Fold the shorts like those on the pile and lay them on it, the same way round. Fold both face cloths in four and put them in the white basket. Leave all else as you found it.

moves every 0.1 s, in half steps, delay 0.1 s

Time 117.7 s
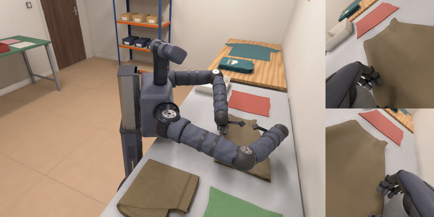C533 R642698460495600504541498591048t515515625i521578626m504578625r487578622l473580609e577644385 L594698482507600499459502409048t515485624i521422625m504422625r487422622l473420610e581630534

R499516501 L499516501e501526501
R499514501 L500514500e501526501
R499514501 L500516500e501528499
Le501522504
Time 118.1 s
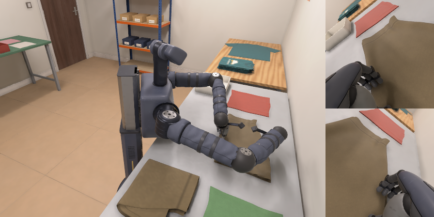C533 R642702460495600504541498591048t515515625i521578626m504578625r487578622l473580609e577646385 L594701482508600500459503409048t515485624i521422625m504422625r488422621l473420610e581635535

R500506500 L499510499r500501500
Rt500501499 L500506500500500500500m500500501
Rt500502499 Lt499500500
Rt500505500i500495500m500496500r500495499l500494500 Lt499496501i500504501m500503501r500505500l500503500
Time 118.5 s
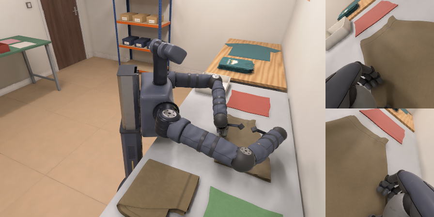C533 R642702460495600504541498591048t515515624i521578626m504578625r487578622l473580609e577645385 L594702482508600500459503409047t516484624i521422625m504422625r487421622l473420610e581636535

Ri500494500m500495500r500494499 Lt499495500m500505500
Rt500505500i500494500m500495500l500494500 Li500505500m500505500r500505500l500504500
Rt500505500i500493500m500495500r500495500l500494500 Lt500495500i500506500m500505500r500505500l500503500
Rt500505500i500493500m500495500r500496500l500494500 Lt500495500i500506500m500505500r500505500l500504500
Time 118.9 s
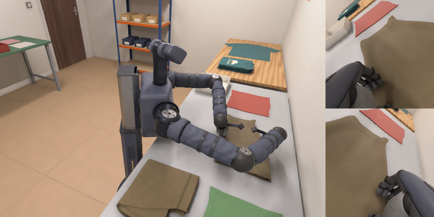C533 R642702460495600504541498591039t515518625i521571626m504573625r487572621l472572609e577645385 L594702482508600499459503409039t515481624i521428626m504427625r487426622l473424609e581636535

Rt500505500i500493500m500495500r500496500l500495500 Li500506500m500505500r500505500l500504500
Rt500506500i500493500m500495500r500496500l500495500 Lt500494500i500506500m500505500r500506500l500504500
Rt500507500i500492500m500495500r500496500l500495500 Li500506500m500505500r500506500l500504500
Rt500507499i500492499m500495500r500496500l500495500 Lt499494500i500506500m500505500r500506500l500505500
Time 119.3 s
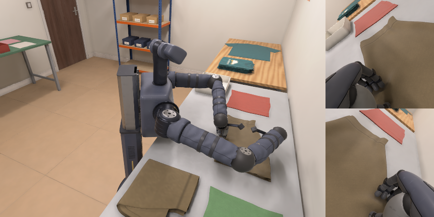C533 R642702460495600504541498591029t515522625i521563626m504567626r487567621l472565609e577645385 L594702482508600499459502409029t516478625i521435626m504433625r487432622l473429610e581636535

Rt500508499i500492499m500494500r500496500l500496500 Lt499493499i500507499m500505500r500506500l500505500
Rt500508499i500492499m500494499r500496500l500496500 Lt499493499i500507499m500505500r500506499l500506500
Rt500506500m500494500r500496500l500496500 Lt500493499i500506499m500505500r500507499l500506500
Rt500506500i500494500m500495500r500496500l500496500 Lt500494500i500505500m500505500r500506499l500506500
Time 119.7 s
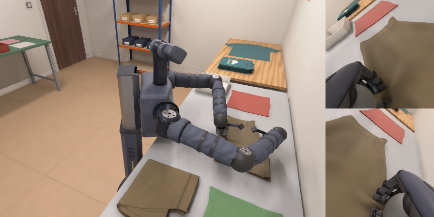C533 R642702460495600504541498591015t515528625i521555626m504561625r487562621l472560609e577645385 L594702482508600499459502409019t515474625i521442625m504439625r487438622l472437610e581636535

Rt500506500i500494500m500495500r500496500l500496500 Lt500494500i500505500m500505500r500505500l500506500
Rt500507499i500493498m500494499r500496500l500496500 Lt500493500i500505500m500505500r500505500l500506500
Rt500508499i500494498m500494499r500496500l500496500 L500506500t500498500i500506500m500505500r500505500l500506500
Rm500494500r500496500l501495500 Lt500499499i500507499m500506500r500506500l500506500
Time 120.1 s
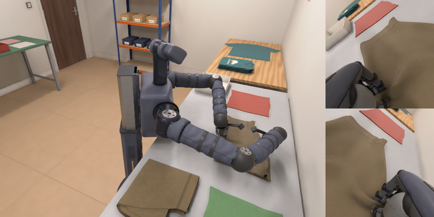C533 R642702461495600504541498591006t515531625i521549625m504555625r487557621l472555609e577645385 L594702482508600499459503409013t515472625i521446626m504442626r487444622l472444610e581636535

Rt500503499m500495500r500495500l501495500 Li500507498m500501499r500506500l500506500
Rm500494499r500495500l500495500 Lt501482496i499507497m500504498r500507500
Rt500505499i499500500m500498499r500494500l500497500 Lt502470491i498511495m500506497
Rt501517496i499495498m500496498r500495500 Lt504462485i498516492m500508496
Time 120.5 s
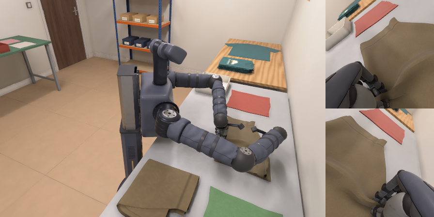C533 R642702461495600504541498591005t515531625i521549625m504552626r487550622l472549609e577645385 L594702482508600499459503409007t515470625i521449626m504447624r487449623l472450610e581636535

Rt503528490i499488495m501494496
Rt504535485i499483492m501490495 Li499518492m501505497r501504499l501501500
Lm501506498
Ri497483492 Lt502469486i498519491
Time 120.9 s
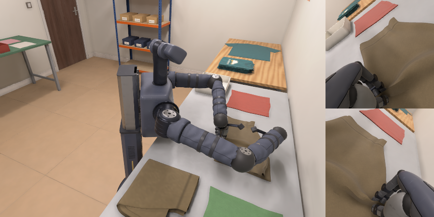C533 R642702461495600504541498591001t514535625i520550625m504552625r487547622l472549609e577645385 L594702482507600499459503409002t518465624i522448626m505448624r487451623l473451610e581636535

Ri499482492
Rt505533485m501490495 Li497520491m500507497
Lt501468486
hold
Rm501489495
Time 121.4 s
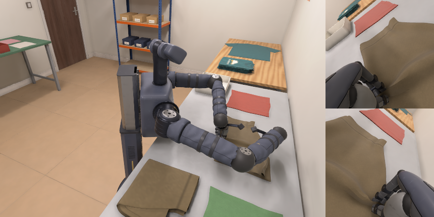C533 R642701460495600504541498591001t515534625i521549625m504552626r487547622l472549609e577645385 L594702482508600499459503409002t518465624i521448626m504448624r487451623l473451610e581636535

hold
Rt504534485i498482492 Lm500507497
Li497521491
Lt502468485
Lt502467485m501508496
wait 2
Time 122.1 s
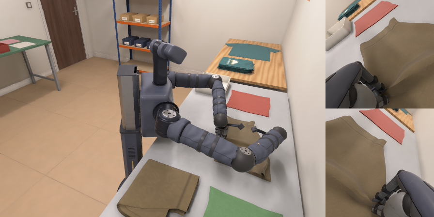C533 R642701461495600504541498591001t514534625i521549625m505552626r487547622l472549609e577645385 L594702482508600499459503409002t518466625i522449626m504449625r487451623l473451610e581636535

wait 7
R499502499 L500500500
R499496499 L500494500e501508504
R501492499 L503490500t501466485
R500486500 L501486501
R500476500 L500474500
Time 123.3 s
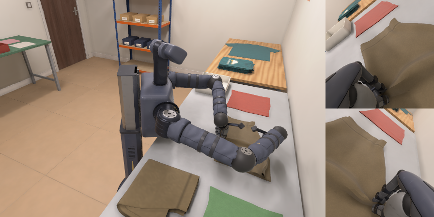C533 R642700460495600504541499591000t514535625i521549625m505551626r487547622l472549609e577644385 L594700482507600499459502409001t518465625i522449626m504449625r487452622l473451610e581637536

R500466500 L500466500
R500460500 L500462500i496521490m501508496e499466501
R500460500 L499462501e497458500
R500460500 L500460500e497464500
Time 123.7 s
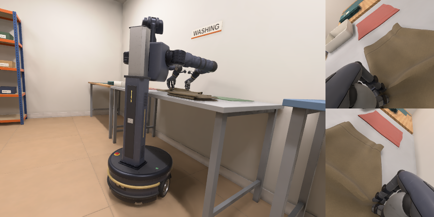C509 R566511667494600497443498582000t514535625i521549625m505551626r487547622l472549609e598459572 L524511637504600506557503418001t518465625i522449626m504449625r487453622l473451610e471448654

R500464500 L500464500i496521490e499466496
R500478500 L500478500e499478498
hold
hold
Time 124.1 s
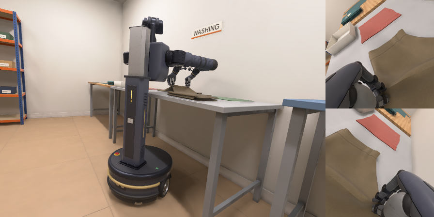C509 R566505667494600498443498582000t514535625i521549625m505551626r487547622l472549609e598457572 L524505637504600506557503418001t518465625i522448626m505449625r487453622l473451610e470443654

hold
hold
hold
R500498500 L498498500
R500490500e500488500 L500490500e500492500
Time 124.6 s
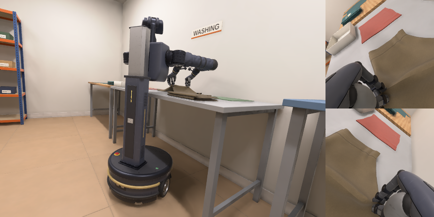C509 R567505667494600497443498582000t514535625i521549625m505551626r487547622l472549609e598457572 L523505637504600506557503418001t518465625i522448626m505449625r487453622l473451610e470443654

R498480500e500478500 L500480500e500480500
R498470500e500468500 L500470498e500470500
R500462500e500464500 L499462498e500462500
R500452500e500456500 L498452500e500456500
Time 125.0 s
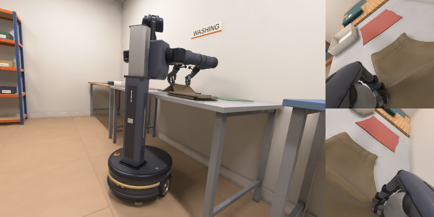C509 R567498667494600498443498582000t514535625i521549625m505551626r487547622l472549609e598450572 L524498637504600506557503418001t518465625i522448626m505449625r487453622l473451610e470437654

R498444500e500452500 L500444500e498450500
R498452500e500458500 L500454500e498458500
R500466500e500468500 L498466500e500468500
R500468500e500468500 L498468500e500468502
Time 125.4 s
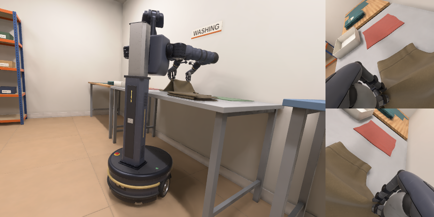C509 R566489667494600498443498582000t514535625i521549625m505551626r487547622l472549609e598441572 L523489637504600506557503418001t518465625i522448626m505449625r487453622l473451610e470428654

R500460500e500460498 L500460500e500460500
R500460500e500460498 L500460500e500460500
R500458498e500460500 L499458498e500460500
R500460500e500460500 L500460498e500460500
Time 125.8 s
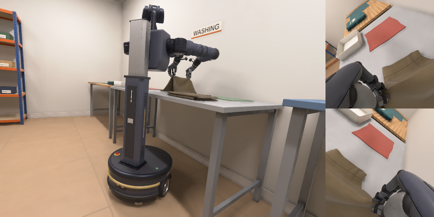C509 R566480667494600497443498582000t514535625i521549625m505551626r487547622l472549609e598433572 L523480637504600506557503418001t518465625i522448626m505449625r487453622l473451610e470420654

R500462500e500460500 L500462500e500462500
R498464500e500462500 L500462500e500462500
R498462500e500462500 L498462500e500462500
R500460500e500462500 L498460500e500462500
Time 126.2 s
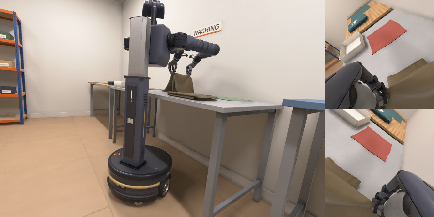C509 R566472667494600497443498582000t514535625i521549625m505551626r487547622l472549609e598424572 L524472637504600506557503418001t518465625i522448626m505449625r487453622l473451610e470411654

R500460500e500462500 L500462500e500462500
R498460500e500462500 L500460500e500462500
R498460500e500462498 L500460500e500460500
R500462498e500460498 L498460500e500460500
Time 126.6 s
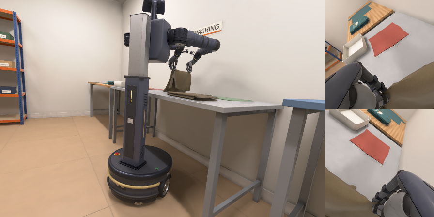C509 R566463667494600498443498582000t514535625i521549625m505551626r487547622l472549609e598416572 L524463637504600506557503418001t518465625i522448626m505449625r487453622l473451610e470403654

R500462498e500460498 L499460498e500460500
R500458500e500460500 L500460498e500460500
R500458500e500460500 L500458500e500460500
R500462500e500462500 L500460500e500462500
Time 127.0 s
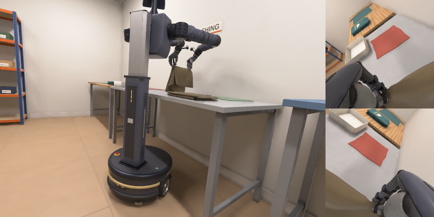C509 R567455667494600498443498582000t514535625i521549625m505551626r487547622l472549609e598407572 L524455637504600506557503418001t518465625i522448626m505449625r487453622l473451610e470394654

R498468500e500464500 L498466500e500466500
R498476500e500470500 L498478500e502472500
Re500484500 L500488500e502486500
R500496500 Le500494500
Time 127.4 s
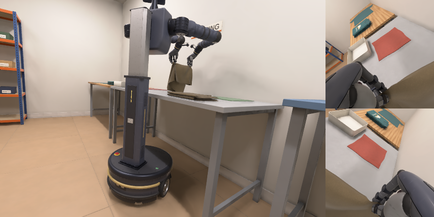C509 R566450667494600498443498582000t514535625i521549625m505551626r487547622l472549609e598401572 L524450637504600506557503418001t518465625i522448626m505449625r487453622l473451610e470389654

hold
hold
L498496500
hold
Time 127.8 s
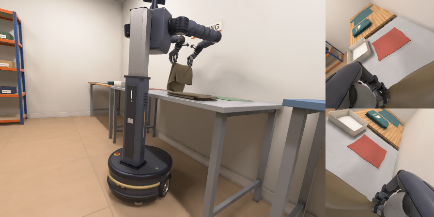C509 R567450667494600497443498582000t514535625i521549625m505551626r487547622l472549609e598402572 L524450637504600506557503418001t518465625i522448626m505449625r487453622l473451610e470389654

hold
R502498499502506500500 L498496508500504500500
R506496499501510502500 L496494516500510498500
R508494500501512502500 L493494521500512498500e479480510
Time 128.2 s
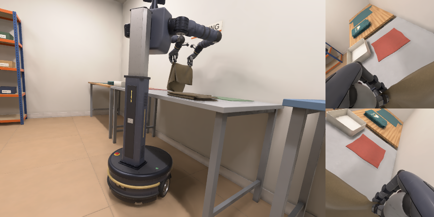C509 R567450667493600498446497584000t514535625i521549625m505551626r487547622l472549609e599401571 L523449639505600506554502416001t518465625i522448626m505449625r487453622l473451610e469388655

R506494501502514500500 L493494523500514500500e480474508
R506494499500516500500 L492492525500516500500e478466505
R508492500500516500500 L494492527502516500500e477456503
R510492500502518500500 L493492529502518500500e477456501
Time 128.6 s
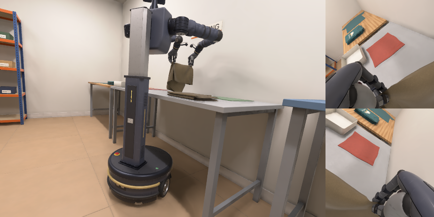C509 R569448668492600500456497590000t514535625i521549625m505551626r487547622l472549609e600400569 L522449645505600506544503410001t518464625i522448626m505449625r487453622l473451610e464381656

R510494500502520500500 L495492532502520500500e472470506
R508494500502520500500 L494490534502520500500e469484511
R508492500502520500500 L495490538500520500500e466488513
R506490499502522500500 L495490540502522500500
